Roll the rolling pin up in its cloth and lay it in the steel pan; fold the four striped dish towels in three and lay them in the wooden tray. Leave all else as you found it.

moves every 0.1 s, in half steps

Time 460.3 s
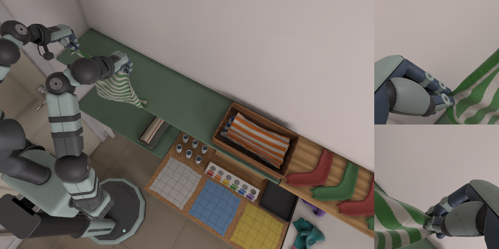C565 R458654370511597521543476587000t511537605i518542605m504542607r490538602e437653280 L410657396514597520445524420000t515468606i518457606m504464604r489462602e348653331

B495442501
B495440500
B495439500
B495442501
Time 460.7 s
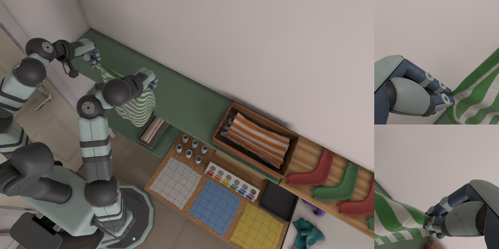C565 R478655356510597522543476587000t511537605i518542605m504541607r490538602e458653267 L430657383513597520445524420000t515468606i518457606m504464604r489462602e368653317

B495447501
B496453500
B497462500
B498473500
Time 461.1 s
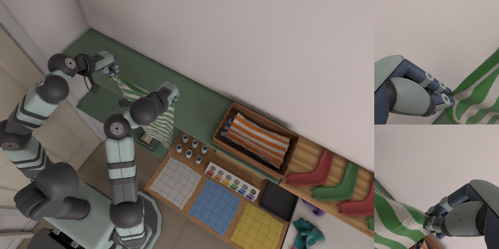C565 R496655344510597522543476587000t511537605i518542605m504541607r490538602e475653255 L448657370513597520445524420000t515468606i518457606m504464604r489462602e385653306

B499485500
hold
hold
hold
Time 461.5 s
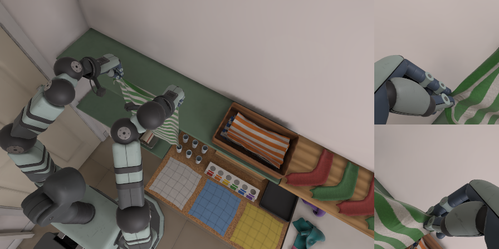C565 R500655341511597522543476587000t511537605i518542605m504542607r490538602e477654254 L452657368513597520446524420000t515468606i518457606m504464604r489462602e388653304

hold
R508498489
hold
L506498494
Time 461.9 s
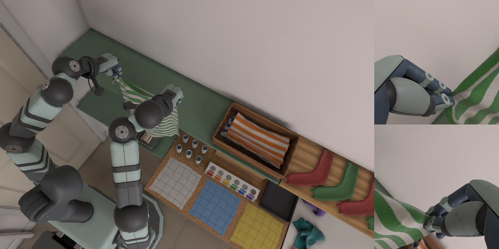C565 R500654341511597521543476587000t511537605i518542605m504542607r490538602e478653253 L451657368513597520446524420000t515468606i518457606m504464604r489462602e388653304

hold
hold
hold
hold
